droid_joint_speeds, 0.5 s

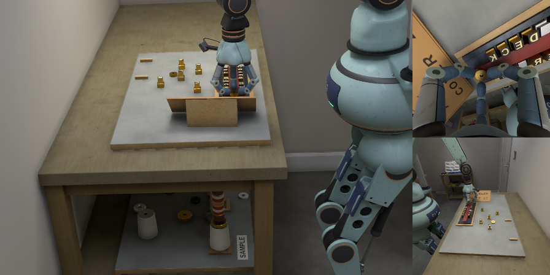R joints -15 26 127 -3 22 166, 372 99 54, 1 0 -100, -86 -51 -1, 25, tips 0 -20 133, 18 10 133, -18 11 132. Torso joints 316. Base. Camera 390 1538 722, 4 -87 -49, -100 -2 -4

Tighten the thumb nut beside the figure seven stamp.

[0.00, -0.01, 0.00, 0.00, 0.00, -2.10, 0.82, 0.000, 0.000, 0.000, 0.000, 0.000, 0.000, 0.000, 0.000, 0.000, 0.000, 0.000, 0.000, 0.000]
